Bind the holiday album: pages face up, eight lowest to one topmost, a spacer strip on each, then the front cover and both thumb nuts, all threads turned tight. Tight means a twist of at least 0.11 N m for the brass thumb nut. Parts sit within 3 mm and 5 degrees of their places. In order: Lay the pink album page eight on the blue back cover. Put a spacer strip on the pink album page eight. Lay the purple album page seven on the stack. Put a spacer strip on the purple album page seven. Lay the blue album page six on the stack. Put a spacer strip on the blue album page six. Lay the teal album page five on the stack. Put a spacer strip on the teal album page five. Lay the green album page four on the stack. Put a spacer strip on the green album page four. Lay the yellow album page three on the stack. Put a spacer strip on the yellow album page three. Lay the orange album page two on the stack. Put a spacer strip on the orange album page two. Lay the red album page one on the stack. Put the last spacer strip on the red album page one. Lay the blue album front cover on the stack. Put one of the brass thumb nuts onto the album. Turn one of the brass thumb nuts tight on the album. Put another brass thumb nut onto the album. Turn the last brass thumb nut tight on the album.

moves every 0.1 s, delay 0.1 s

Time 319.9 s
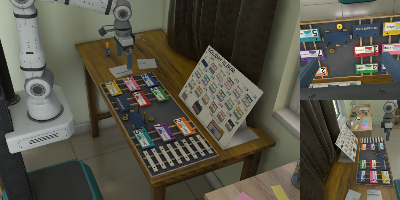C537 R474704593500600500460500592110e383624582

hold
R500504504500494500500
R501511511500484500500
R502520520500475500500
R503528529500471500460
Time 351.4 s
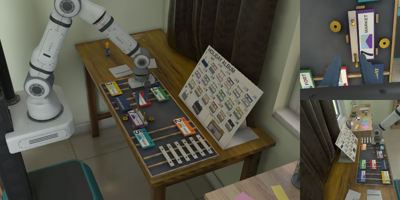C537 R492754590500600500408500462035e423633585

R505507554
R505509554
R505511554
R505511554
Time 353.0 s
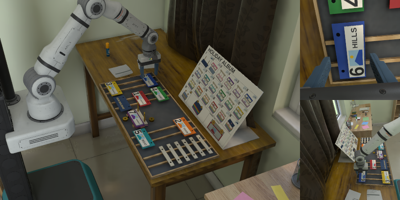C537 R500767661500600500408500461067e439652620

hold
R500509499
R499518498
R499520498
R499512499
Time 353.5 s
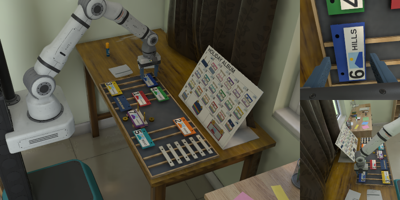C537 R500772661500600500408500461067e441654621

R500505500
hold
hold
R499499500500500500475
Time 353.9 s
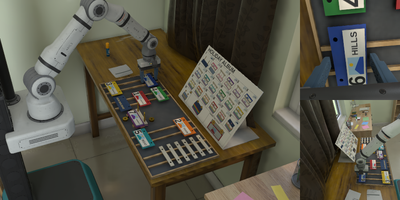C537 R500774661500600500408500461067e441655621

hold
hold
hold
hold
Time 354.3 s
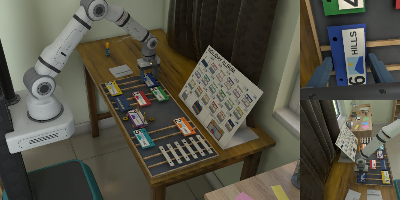C537 R500774661500600500408500461058e441655621

hold
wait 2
R500493500
R500486497
R498481484
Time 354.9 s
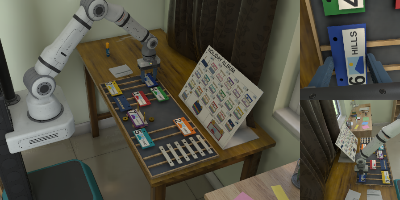C537 R500773661500600500408500461057e440653621

R495481467
R493482454
R492483448
R492485446
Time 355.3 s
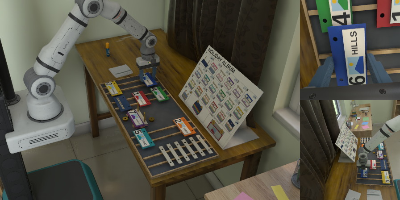C537 R498765647500600501408500461057e435645611

R492485445
R491486445
R491487444
R492489444
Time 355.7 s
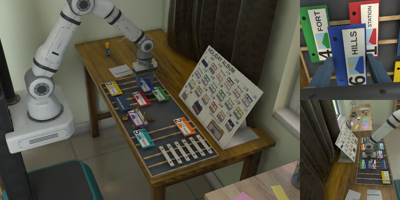C537 R494760626500600501408501461057e429638599

R492491444
R492493444
R492495443
R492498444
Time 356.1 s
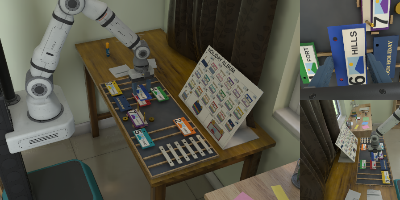C537 R491756603500600501408501461057e423633588

R492500447
R493501457
R496500469
R498500483
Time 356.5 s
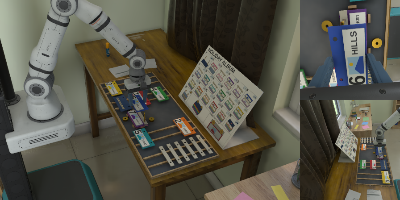C537 R487756584500600501408500461057e420632582

hold
hold
hold
R500502501
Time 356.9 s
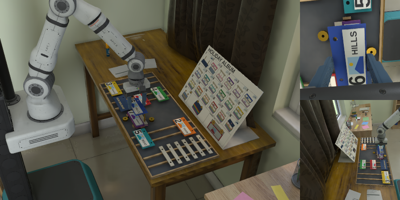C537 R487756581500600500408500461057e420632581

R500504501500501500500
R500507500
R500509500
R500512500
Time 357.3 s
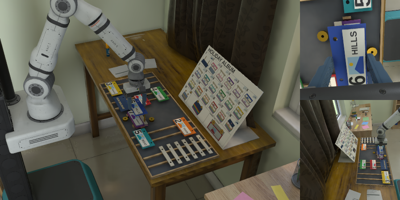C537 R487758581500600500408500462057e422633581

R500515500
R500520500
R500523500
R500521500
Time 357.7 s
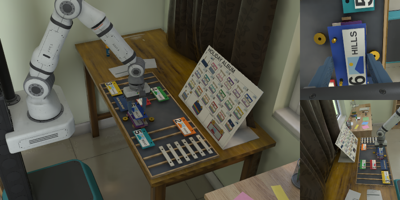C537 R487765581500600500408500462057e428636581

R500516500
R500510500
R500506500500500500510
R500502500500500500508
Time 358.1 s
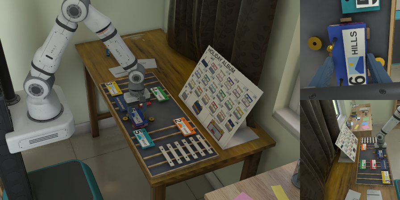C537 R487771581500600500408500462057e431638581

hold
hold
hold
hold
R500493500
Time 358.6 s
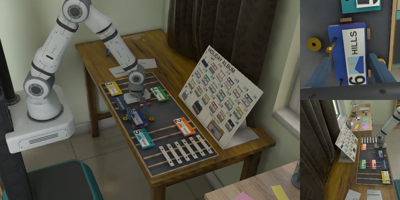C537 R487771581500600500408500462065e432638581

R500484499
R501470497
R504462493500500500460
R511462481500500500460
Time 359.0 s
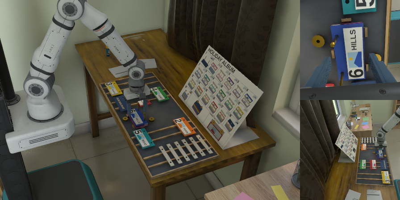C537 R488761580500600500408500462065e424634581

R518470468500500500460
R523486457500500500462
R525500454
R526510452
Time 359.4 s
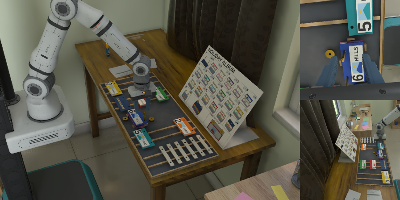C537 R495754565500600500408500462033e425635575

R527512452
R526513452
R526513452
R526513452
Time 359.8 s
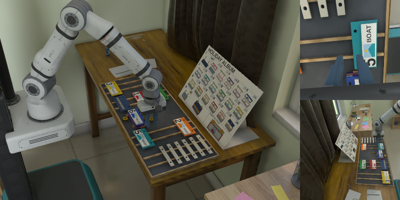C537 R506759545500600501408500462022e436642565

R526512452
R526513453
R524514456
R518515466
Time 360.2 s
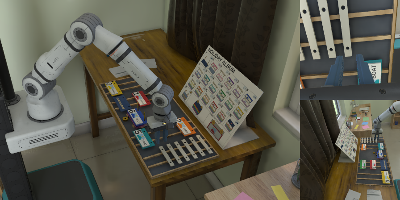C537 R515764526500600500408500462022e445652555

R512513478
R506508490
hold
R500500500500499500500
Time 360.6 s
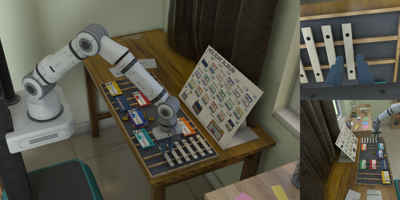C537 R519768520500600500408500462022e448656551

hold
R500500500500500500500
R500504500
R500512500
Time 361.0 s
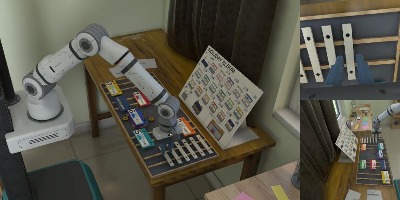C537 R519768520500600500408500461022e448657551

R501516501
R501514501
R500507500
hold
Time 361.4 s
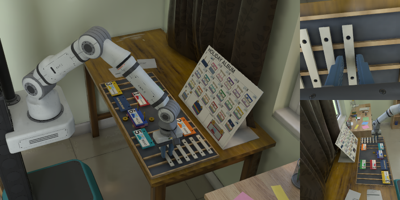C537 R519774520500600500408500461022e450659550

hold
hold
R500500500500500500478
hold
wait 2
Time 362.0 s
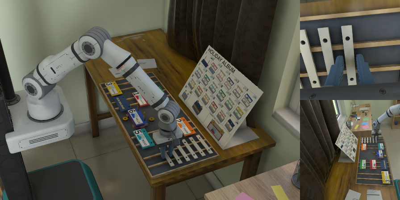C537 R519774520500600500408500461016e450659550

hold
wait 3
R500493500
R499486503
R494479514
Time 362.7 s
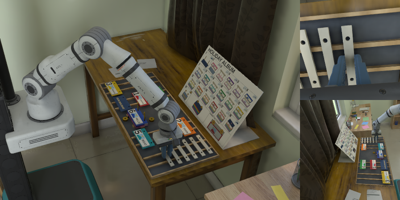C537 R519772520500600500408500461015e449658551

R487478528
R482478540
R478479546
R477481549
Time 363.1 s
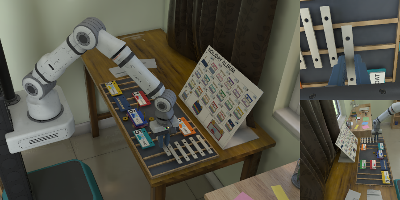C537 R514764532500600500408500461015e442648560

R477483550
R477487550
R477490550
R477493551
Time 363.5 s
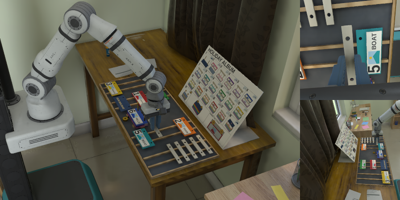C537 R505758552500600500408500461015e433639570

R476495551
R476498551
R478499548
R482500539
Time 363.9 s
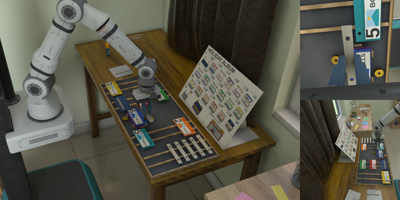C537 R496756573500600500408500461015e426635579

R488500528
R493500515
hold
hold
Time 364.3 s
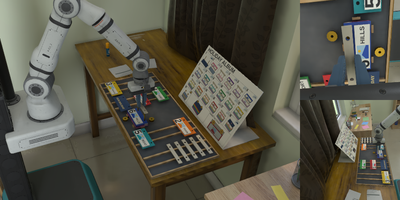C537 R492756583500600500408500461015e423633582

hold
hold
R500502500
R500504500
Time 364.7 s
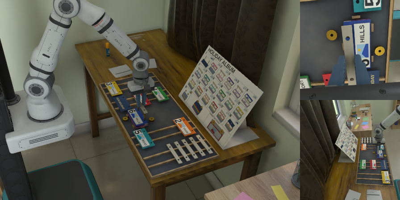C537 R492756583500600500408500461015e424634582

R500507500
R500509500
R500511499
R500514500
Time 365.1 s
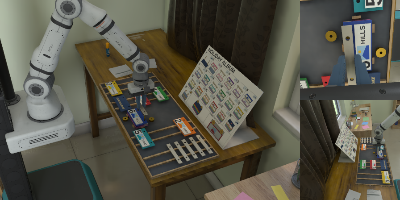C537 R492760583500600500408500461015e426635582

R500517500
R500520500
R500518500
R500514500
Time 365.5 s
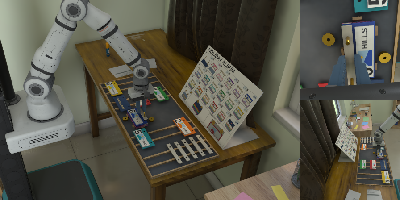C537 R492767583500600500408500461015e431637582

R500509500
R500505500500500500510
R500502500500500500508
hold
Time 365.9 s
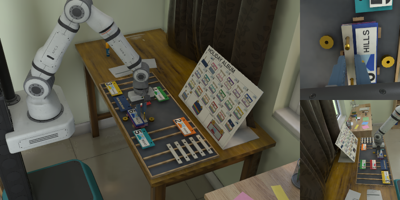C537 R492770583500600500408500461016e433639582

hold
hold
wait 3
R500493500
R500484500500500500540
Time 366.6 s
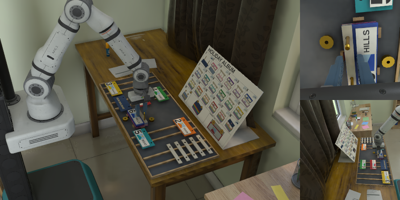C537 R492769583500600500408500461023e432638582

R500467500500500500540
R500457497500500500540
R501464482500500500538
R503482465
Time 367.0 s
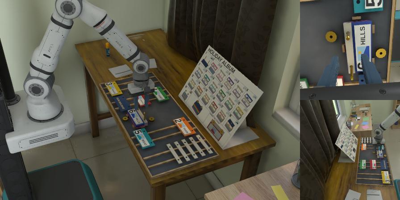C537 R492755581501600500408501461047e423633581

R506503451
R507516446
R506523444
R505525446
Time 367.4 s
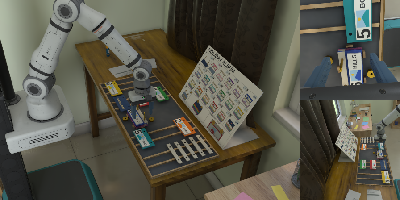C537 R494759560500600501408500461067e428636572

R504523458
R504520472
R502512487
R501505495
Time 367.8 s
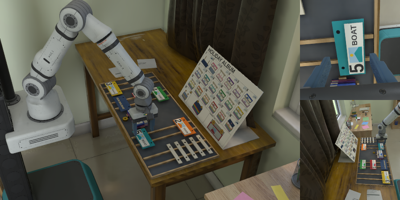C537 R495767547500600501408500461067e434640565

hold
hold
hold
R499510500
R499519500
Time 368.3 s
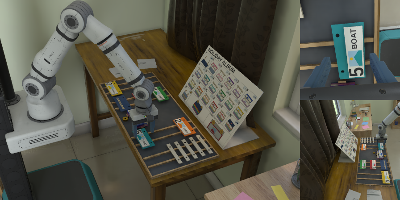C537 R495767547500600500408500461067e434641565

R499520500
R500512500
R500505500
hold
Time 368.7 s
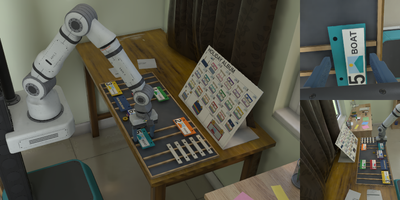C537 R495774547500600500408500461067e438644564

hold
R500499500500500500475
hold
R500500500
hold
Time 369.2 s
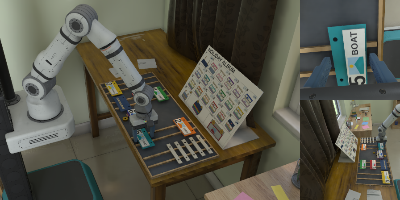C537 R495774547500600500408500461062e438644564

hold
hold
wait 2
R499493500
R499485501
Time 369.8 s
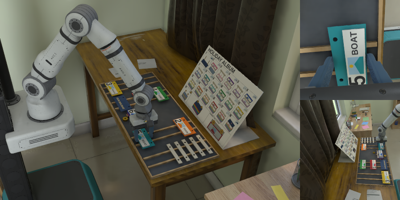C537 R495774547500600500408500461057e437643564

R499472505
R498464512
R495460522
R492463531
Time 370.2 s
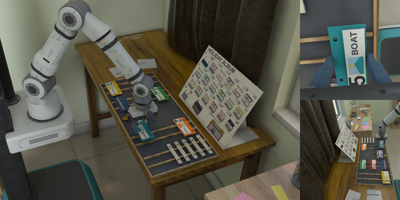C537 R494760552500600500408500461057e429637569

R490474540
R488486547
R488499549
R489505547
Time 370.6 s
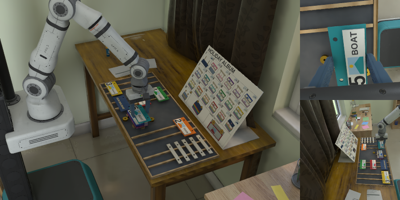C537 R490754569500600500408500461057e421632577

R491508537
R493506526
R496503513
R499501505
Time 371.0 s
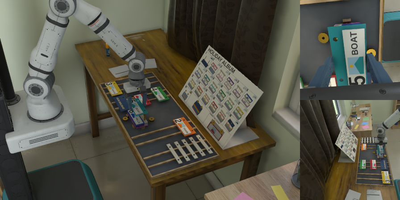C537 R487756581500600500408500461057e420632581

hold
hold
R500502500
R500505500
R500507500
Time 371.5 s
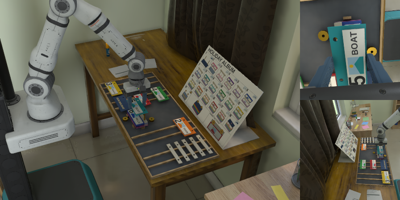C537 R487757581500600500408500461057e421632581

R500509500
R500511500
R500514500
R500517500
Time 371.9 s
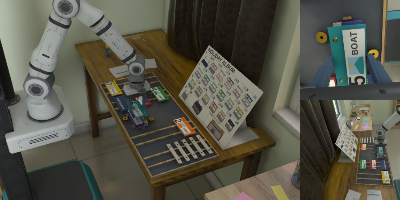C537 R487761581500600500408500461057e424634581

R500519500
R500518500
R500514500
R499509500
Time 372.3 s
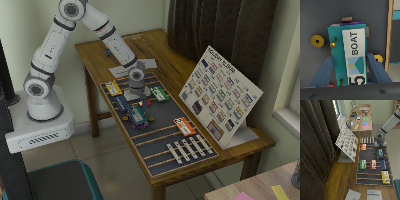C537 R487768581500600500408500461057e428636581

R500504500500500500510
R500501500500500500508
hold
hold
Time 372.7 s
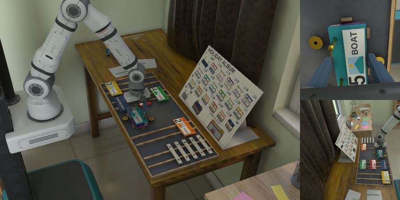C537 R487770581500600500408500461065e430637581

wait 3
R500499499
R500494499
R500485499
R502471497
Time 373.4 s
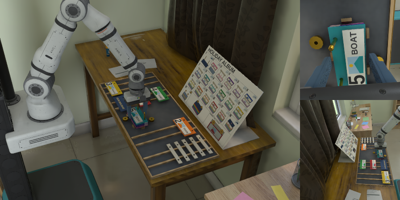C537 R487767581500600500408500461065e428636581

R506462492500500500460
R515465479500500500460
R523475468500500500460
R530491460500500500460
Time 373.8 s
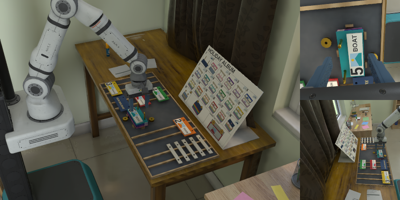C537 R492754573500600500408500461053e423633578

R532503457
R533511456
R533512455
R532512456
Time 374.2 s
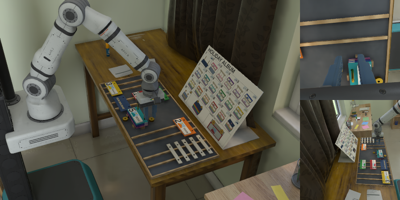C537 R505757556500600501408500461022e434640570

R532512456
R532513456
R532513456
R531513457
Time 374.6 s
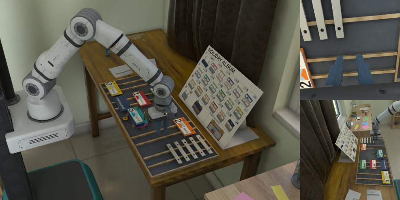C537 R517762538500600501408500461022e444650561

R530513460
R523514469
R515513480
R506508491
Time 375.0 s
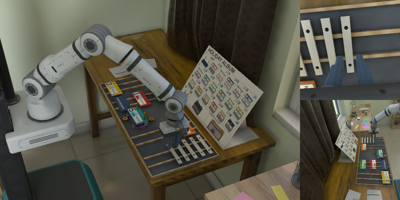C537 R526767525500600501408500461022e452660553

R502503497
hold
hold
R500508500
R501515501
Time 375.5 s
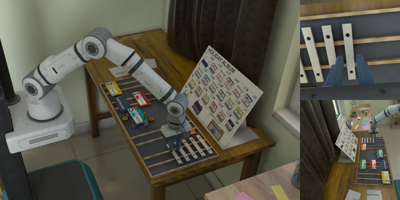C537 R527768524500600500408500461022e453661553

R501516501
R500511500
hold
hold
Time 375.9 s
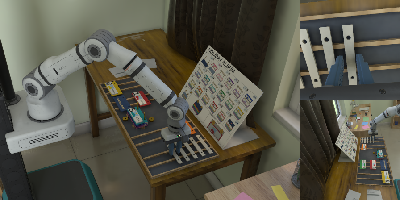C537 R527774524500600500408500461022e455663552

hold
R500500501500500500478
hold
hold
hold
